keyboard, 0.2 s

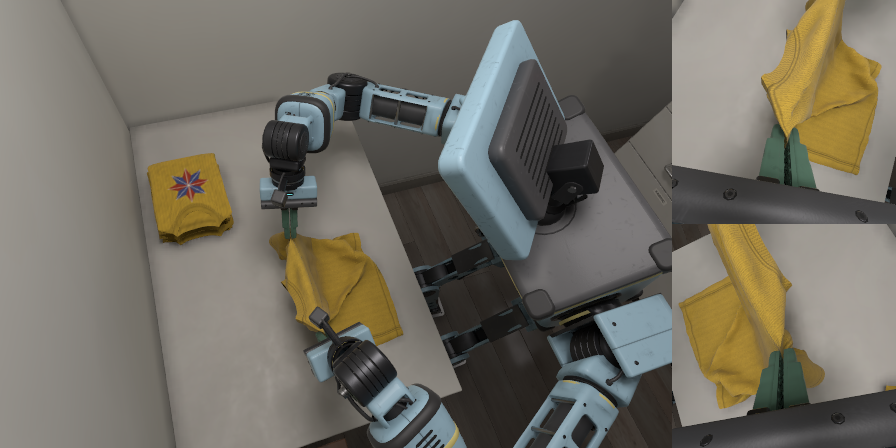R -25 860 409, 5 87 -49, -99 0 -10, 2. L 49 853 187, -24 87 43, 88 1 47, 3. Base. Camera 1053, 7 89 45, 100 -8 0

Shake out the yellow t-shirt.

R> a20 f7 s4 i1 e3 x2 L> a16 f12 s2 k1 l1 z2
